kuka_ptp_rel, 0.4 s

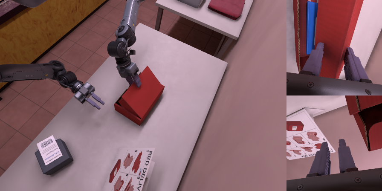R joints -10 25 -72 86 73 -2 37, 330 -154 932, 98 -4 -21, 7 99 13, 20. L joints 25 26 -70 105 -18 -77 -1, 414 33 969, 50 -1 -87, 87 -2 50, 42. Torso joints 638. Base. Camera 655 -399 1732, -19 45 -87, 85 53 9

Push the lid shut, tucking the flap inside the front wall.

R: PTP_REL {A1 -12.07, A2 3.71, A3 12.51, A4 2.24, A5 -4.14, A6 9.65, A7 23.79}
R: GRIP(23.3)
L: PTP_REL {A1 18.03, A2 -0.86, A3 -34.66, A4 -2.75, A5 27.42, A6 1.93, A7 4.23}
L: GRIP(56.6)
SET_torso({t1 1.1})
